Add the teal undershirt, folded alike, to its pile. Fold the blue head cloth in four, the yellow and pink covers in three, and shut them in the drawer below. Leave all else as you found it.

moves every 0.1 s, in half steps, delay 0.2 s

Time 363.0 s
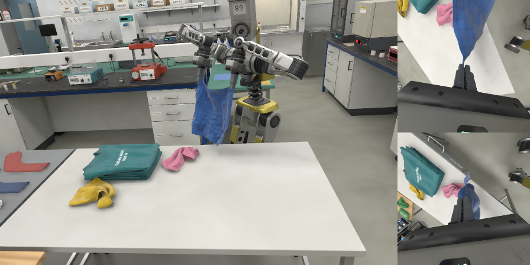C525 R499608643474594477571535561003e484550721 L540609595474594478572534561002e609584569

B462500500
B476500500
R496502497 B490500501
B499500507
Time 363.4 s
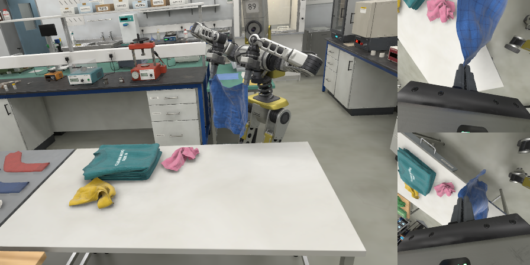C525 R514608651473594477571535561003e497550729 L554608604473594478571535561002e622584577

B500500517
B498500529
R504498499 B496500541
L504500501 B495500551
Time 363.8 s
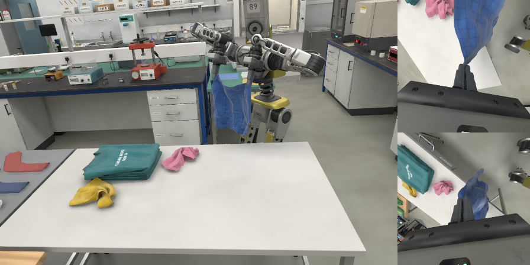C525 R517609648475594476568534565003e499550725 L560609602475594477569534564002e631584580

L502500498500498500500 B494500560
B493499567
R502500500 B493499573
B493499576
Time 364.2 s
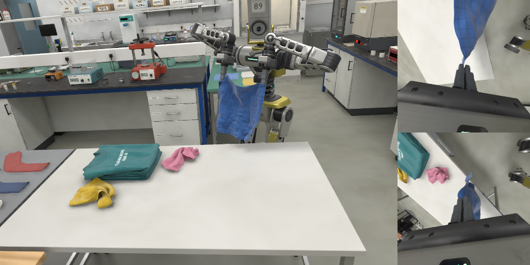C525 R530608636479594472556535575003e499550709 L580609599479594473556534575002e654584589

B493500578
B493500578
B493500577
B493499573
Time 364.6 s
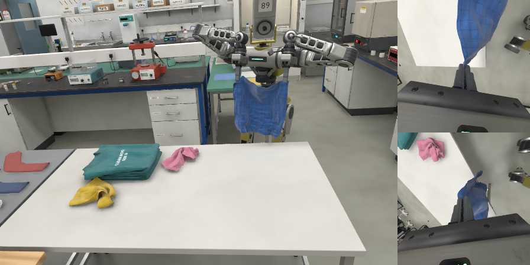C525 R551608625486594468537535586003e503550689 L608609600486594468537534586002e682584608

B494499567
B494500559
B495500551
B496500541
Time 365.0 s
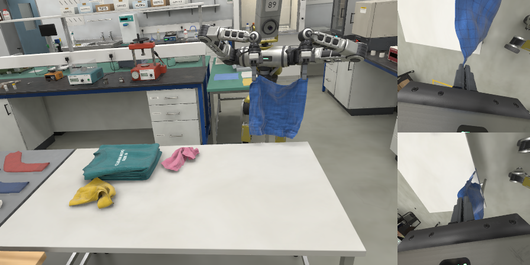C525 R568608619492594466521535592003e509550675 L629608606492594466521535592002e698584624

B498500530
B499500518
R498500500 L498500498
L496500499
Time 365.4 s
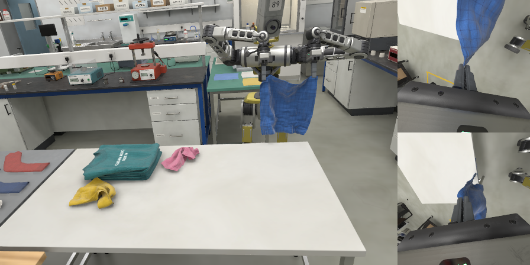C525 R579608618496594466510535593003e515550665 L641608611496594466510535593002e709584639

hold
R498500500
hold
hold
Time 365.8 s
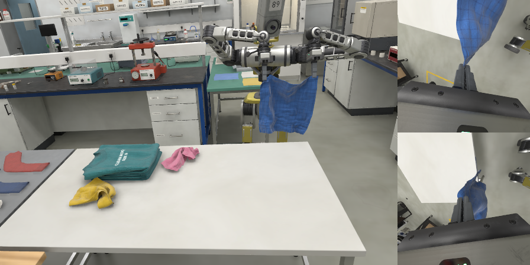C525 R579608618496594466510535593003e515550664 L641609611496594466510534593002e710583639

hold
hold
hold
hold
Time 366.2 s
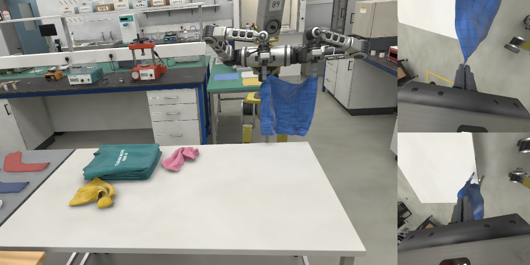C525 R579608618496594466510535593003e515551664 L641609611496594466510534593002e710583640

hold
hold
hold
hold
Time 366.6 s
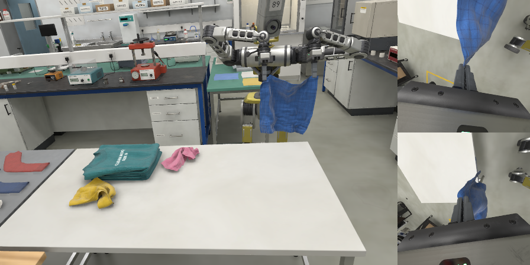C525 R579608618496594466510535593003e515551664 L641609611496594466510534593002e710583640

hold
hold
hold
hold
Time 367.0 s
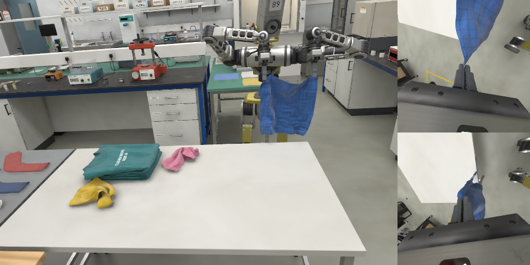C525 R579608618496594466510535593003e515551664 L641609611496594466510534593002e710583640

hold
hold
hold
hold
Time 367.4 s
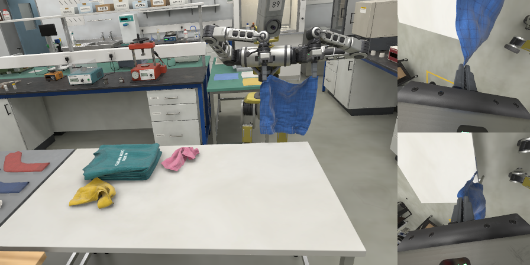C525 R579608618496594466510535593003e515551664 L641609611496594466510534593002e710583640

hold
hold
hold
hold
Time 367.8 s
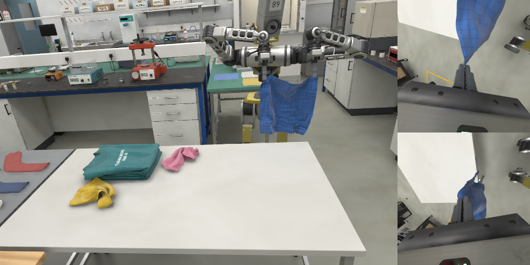C525 R579608618496594466510535593003e515551664 L641609611496594466510534593002e710583640

hold
hold
hold
hold
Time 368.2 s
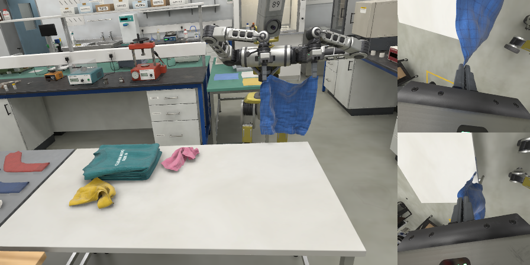C525 R579608618496594466510535593003e515551664 L641609611496594466510534593002e710583640

hold
hold
hold
hold
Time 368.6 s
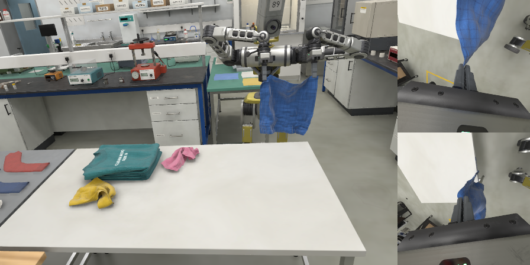C525 R579608618496594466510535593003e515551664 L641609611496594466510534593002e710583640

hold
hold
hold
hold
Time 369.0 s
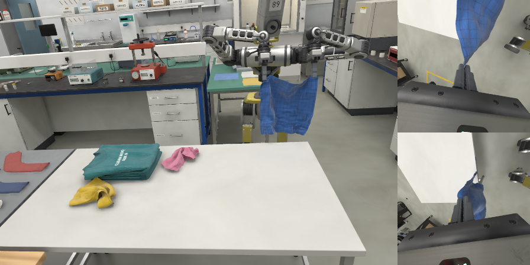C525 R579608618496594466510535593003e515551664 L641609611496594466510534593002e710583640

hold
hold
hold
R506502511506500499500 L506504511506500499500
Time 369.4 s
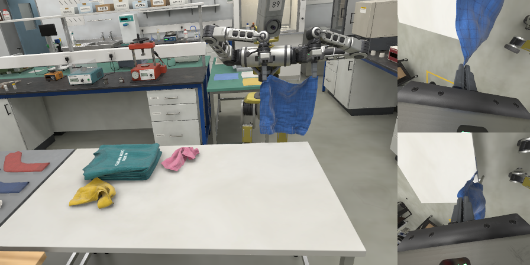C525 R579608618496594466510535593003e515551664 L641609611496594466510534593002e710583640

R513508525515500499500 L513508525515500499500
R521516537525498497500 L521516539525500499500
R525524541531498496500 L524524545531498496500
R519532536535500497500 L521530539535498497500
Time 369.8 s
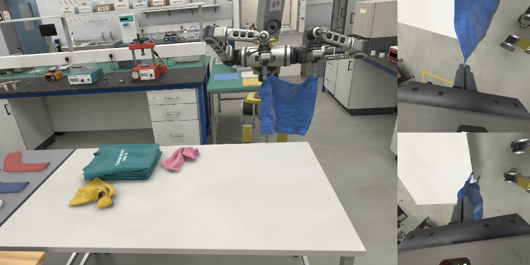C525 R582610622498597475510525596003e516552663 L644610616497597475510525596002e711584641

R513536527533500496500 L515534529533500496500
R505542515523500498500 L507540516523500496500
R501548506513500498500 L501548506513500498500
R502556502508500500500 L500558502508500500500
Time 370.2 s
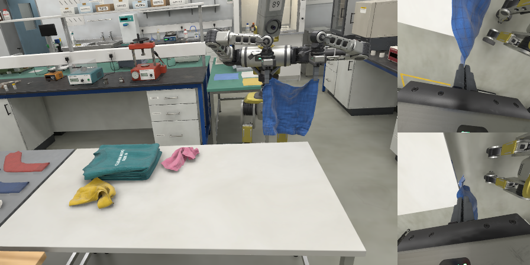C525 R585616628500600496510504599003e518556658 L647616622500600496510504599002e712586643

R502564500508500500500 L500564500508500500500
R500564498506500499500e505526485 L500564500506500499500
R498560498504500499500 L500558498504500499500
R498546500504500499500 L500546500504500501500
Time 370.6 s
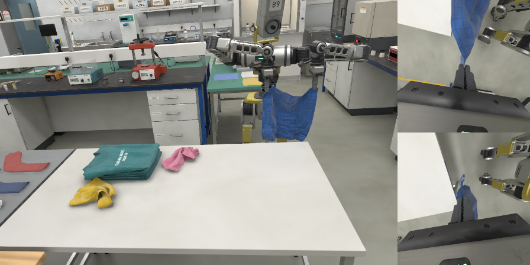C525 R585629628500600503510497599003e519563654 L647629622500600503510497599002e713590643

R500534500 L500534500504500501500
R500518498 L500518500
hold
hold
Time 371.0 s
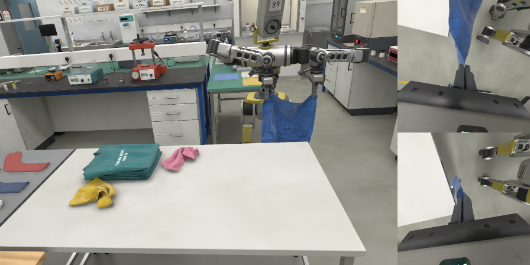C525 R585638628501600505510495599003e519567652 L647638622500600505510495599002e714593644

hold
hold
hold
hold
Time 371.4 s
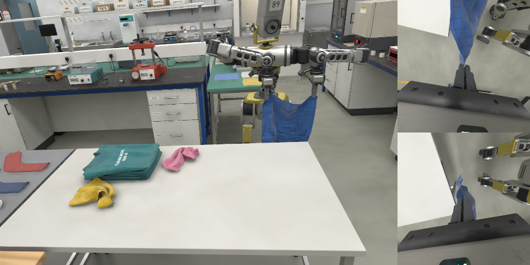C525 R585639628501600505510495599003e519568652 L647638622500600505510495599002e714593644

R500504500 L500504500
R500516500e500516500 L500516500e500512500
R500532502e500532500 L500532500e500528500
R500540502e500540500 L500540498e500538500
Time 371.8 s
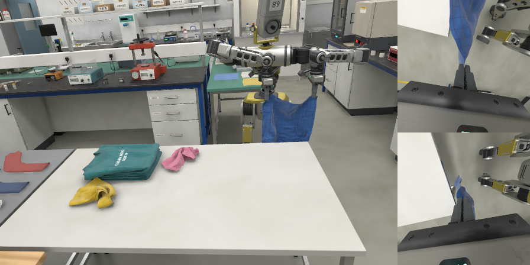C525 R585639628501600505510495599003e519568652 L647639622500600505510495599002e714593644

R500536500e500538500 L500538500e500538500
R500526500e502528500 L500526500e500528500
hold
hold
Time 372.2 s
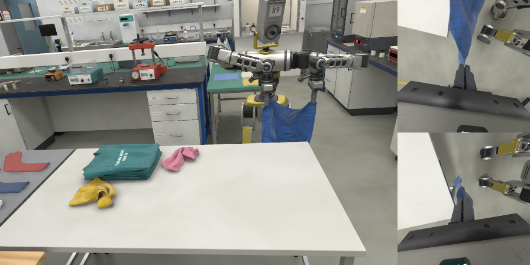C525 R585647628501600505510495599003e519575652 L647647622500600505510495599002e714600644

hold
hold
hold
hold
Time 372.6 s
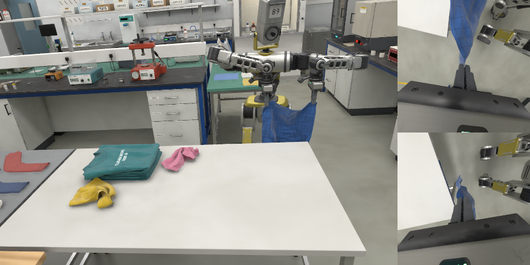C525 R585648628501600505510495599003e519577652 L647648622500600505510495599002e714601644

hold
hold
hold
hold
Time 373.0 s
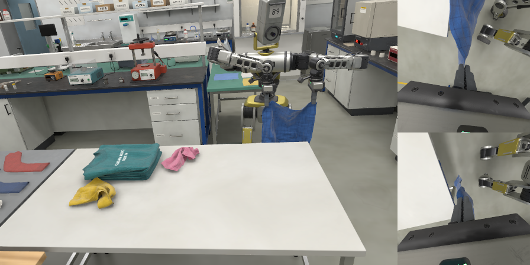C525 R585648628501600505510495599003e519577652 L647648622500600505510495599002e714601644

R500506490498500500500 L498506491498500500500
R498514479496500501500 L498514479496500499500
R496522467494500501500 L496522467494500501500
R496524458492500500500 L496524458492500500500
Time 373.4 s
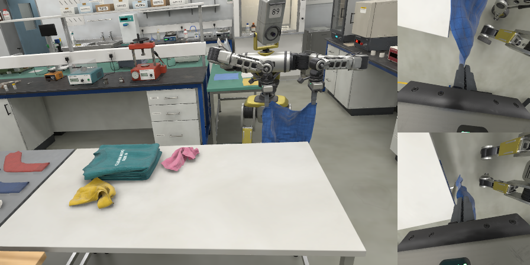C525 R585649626500600504510496599003e520578651 L647649620501600504510496599002e714602644

R495522452489500502500 L495522454490500500500
R495518450487500502500 L495516452487500502500
R496512448487500502500 L496512448487500502500
R496508448485500501500 L496508446485500501500
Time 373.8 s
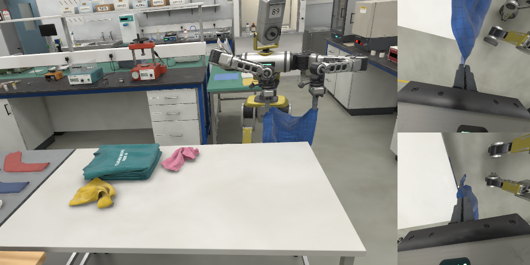C525 R584653618499600498510502599003e521580650 L646653612500600498510502599002e712603642

R494508448485500501500 L494508446485500501500
R494506446485500501500 L494506448485500501500
R494506446485500501500e513504494 L494506446485500501500
R494504446487500502500e515502495 L494504446485500501500
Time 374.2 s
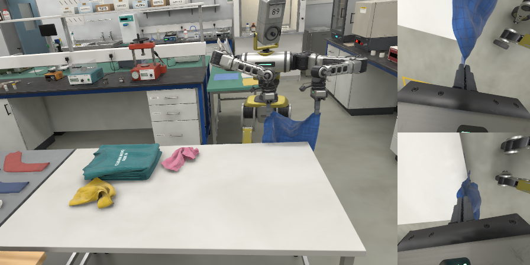C525 R583655605498599486510514599003e524583648 L645655599499599487510514599002e710604638

R494504446488498500500e513506494 L494504446487500502500
R494506446488500500500 L496506446489500502500
R496506446489500502500 L494506448489500502500
R496506448489500502500 L496506448489500502500
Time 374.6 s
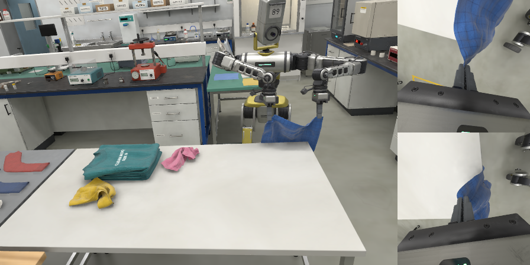C525 R582657595498598479509521597003e526583647 L644656589498598479510521597002e708605636

R496506448490500500500 L494506448490500500500
R494504448490500500500 L494504448490500500500e487494485
R495504452492500500500 L495504452490500500500e486498487
R495504460492500500500 L498504459491500502500e488504489
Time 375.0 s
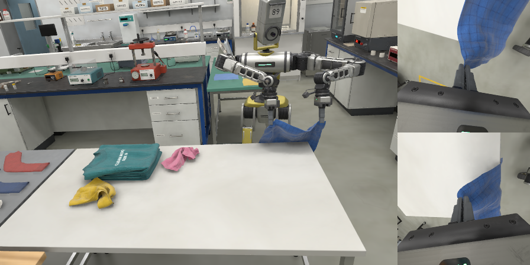C525 R581658583497596472509528595003e530587646 L642658577497596472510528595002e705606633

R498504469494500501500 L497504471494500501500e491506492
R498502479494500501500 L498500479e495500495
R498500489 L498500489
L499500496498500502500
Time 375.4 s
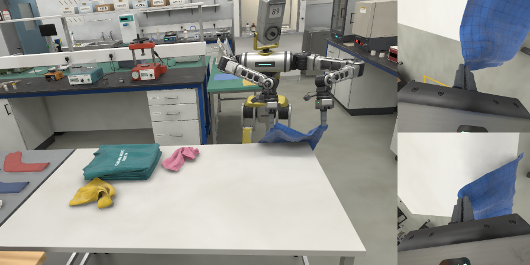C525 R580659575497594467509534594003e533590644 L642659569497594467510533594002e702606630

R500500500 L500500500
hold
hold
hold
